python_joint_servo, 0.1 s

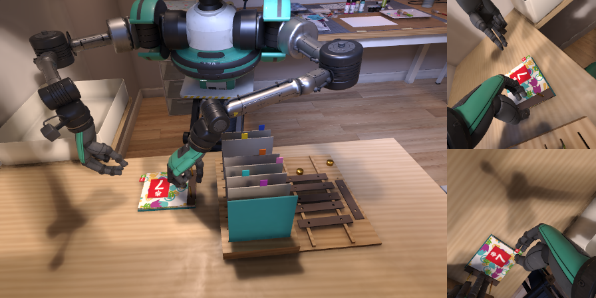R joints 99 60 -87 101 -82 85 -60, 511 -192 92, -14 73 -67, 13 -66 -74, 11, tips 14 34 124, 23 60 126, 6 60 125, -10 40 66, -22 39 59. L joints 103 32 -100 97 96 -52 -14, 497 -11 42, -4 14 -99, -23 96 14, 26, tips 14 -26 124, 24 -68 126, 6 -66 125, -10 -43 56, -22 -41 51. Torso joints 176. Base. Camera 990 154 570, -76 -11 -64, -12 99 -3
right.servo_j([1.730, 1.046, -1.518, 1.760, -1.436, 1.486, -1.055])
right.gripper.move(0.011)
right.move_thumb(0.014, 0.034, 0.124)
right.move_index(0.023, 0.060, 0.126)
right.move_middle(0.006, 0.060, 0.125)
right.move_ring(-0.010, 0.040, 0.066)
right.move_little(-0.022, 0.039, 0.059)
left.servo_j([1.792, 0.553, -1.740, 1.698, 1.679, -0.913, -0.240])
left.gripper.move(0.026)
left.move_thumb(0.014, -0.026, 0.124)
left.move_index(0.024, -0.068, 0.126)
left.move_middle(0.006, -0.066, 0.125)
left.move_ring(-0.010, -0.043, 0.056)
left.move_little(-0.022, -0.041, 0.051)
torso.move(0.176)
base.move(0.000, 0.000, 0.000)

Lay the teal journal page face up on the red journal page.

right.servo_j([1.753, 0.994, -1.517, 1.754, -1.470, 1.500, -1.080])
right.move_thumb(0.014, 0.034, 0.125)
right.move_little(-0.021, 0.039, 0.059)
left.servo_j([1.852, 0.567, -1.694, 1.712, 1.730, -0.983, -0.226])
left.gripper.move(0.027)
left.move_thumb(0.015, -0.027, 0.125)
left.move_middle(0.006, -0.067, 0.125)
left.move_ring(-0.010, -0.042, 0.060)
left.move_little(-0.021, -0.039, 0.055)
